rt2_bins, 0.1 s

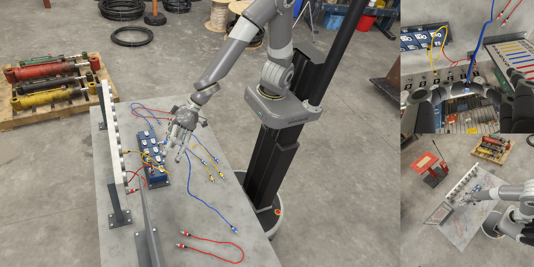R 610 118 1183, 57 10 -81, 14 97 22, 7, tips 0 -17 158, 30 94 176, 0 14 162, -30 93 177. Base. Camera 836 868 1989, -32 -65 -69, -93 37 8

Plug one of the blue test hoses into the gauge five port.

0 131 118 122 129 129 128 255 128 126 130 128 128 128 128 132 131 128 128 128 128 128 128
